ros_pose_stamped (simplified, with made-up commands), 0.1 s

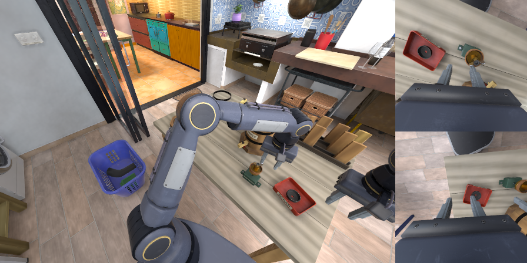R 372 -244 213, 0 0 -100, 30 95 0, 44. L 480 -48 145, 0 0 -100, 7 100 0, 43. Base. Camera 44 40 656, 62 36 -70, 50 -86 0
right_pose: {position: {x: 0.3725, y: -0.2435, z: 0.2132}, orientation: {x: -0.152, y: -0.988, z: -0.001, w: 0.001}}
right_gripper: {position: 0.0442}
left_pose: {position: {x: 0.4804, y: -0.0481, z: 0.1450}, orientation: {x: -0.035, y: -0.999, z: 0.001, w: 0.002}}
left_gripper: {position: 0.0426}
base: {forward: 0.0000, left: 0.0000, turn_left: 0.000}

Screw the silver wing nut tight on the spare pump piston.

right_pose: {position: {x: 0.3721, y: -0.2436, z: 0.2133}, orientation: {x: -0.152, y: -0.988, z: -0.001, w: 0.000}}
left_pose: {position: {x: 0.4642, y: -0.0527, z: 0.1448}, orientation: {x: 0.020, y: -1.000, z: 0.003, w: 0.002}}
left_gripper: {position: 0.0425}
base: {forward: -0.0002, left: -0.0001, turn_left: 0.000}
